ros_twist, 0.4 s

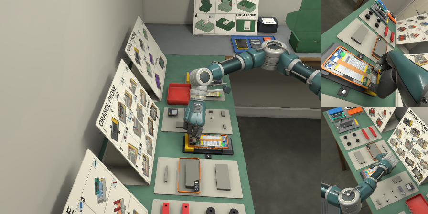R 551 -54 47, 6 3 -100, -18 98 2, 5, tips 18 32 106, 18 62 108, 6 43 74, -10 40 66, -22 39 59. Base. Camera 379 825 833, 27 -76 -59, -94 -33 -2

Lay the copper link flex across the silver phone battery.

twist: {linear: {x: -0.003, y: -0.002, z: -0.043}, angular: {x: -0.02, y: -0.02, z: 0.22}}
gripper: {position: 0.008}
thumb: {thumb_x: 0.000, thumb_y: -0.003, thumb_z: -0.001}
index: {index_x: -0.001, index_y: 0.006, index_z: 0.000}
middle: {middle_x: 0.000, middle_y: 0.000, middle_z: 0.000}
ring: {ring_x: 0.000, ring_y: 0.000, ring_z: 0.000}
little: {little_x: 0.000, little_y: 0.000, little_z: 0.000}
cmd_vel: {linear: {x: 0.000, y: 0.000}, angular: {z: 0.000}}
